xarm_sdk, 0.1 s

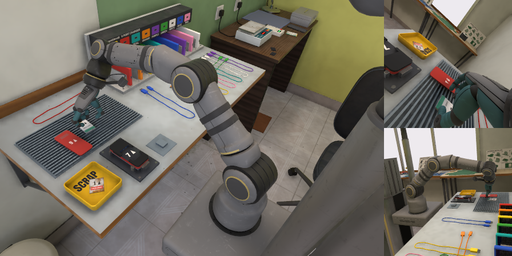R 548 74 41, -10 0 -100, 7 100 -1, 25, tips 13 13 91, 13 65 91, 5 37 62. Base. Camera 10 416 586, 35 -65 -67, -82 -56 11
arm.set_servo_cartesian([548.4, 74.4, 41.3, -179.7, -5.5, 175.8])
arm.set_gripper_position(264)
arm.move_thumb(13.4, 13.4, 90.7)
arm.move_index(13.2, 65.5, 91.2)
arm.move_middle(5.4, 36.5, 62.0)
base.move(0.0, 0.0, 0.0)

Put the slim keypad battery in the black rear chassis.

arm.set_servo_cartesian([573.0, 77.6, 30.7, -180.1, -4.9, 174.8])
arm.set_gripper_position(260)
arm.move_thumb(13.2, 13.6, 90.8)
arm.move_index(13.7, 65.1, 91.1)
arm.move_middle(5.4, 37.3, 61.2)
base.move(-0.1, 0.0, 0.0)
